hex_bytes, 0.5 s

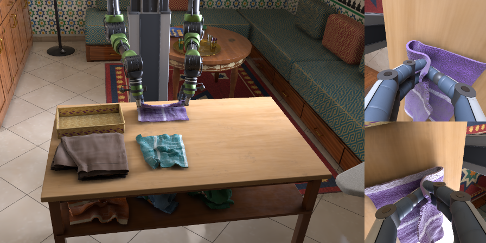R -165 971 1755, 8 91 41, -12 -40 91, 0, tips 0 -7 147, 12 4 148, -12 8 148. L 53 972 1791, -23 91 36, 22 40 -89, 0, tips 0 8 146, 12 -6 148, -12 -7 149. Base. Camera 1036, 3 52 85, 100 -5 0

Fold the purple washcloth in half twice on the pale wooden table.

7E466983668A818852FFF8008008008008008008008008007FB99983E98681B79EFFF800800800800800800800800800800800800
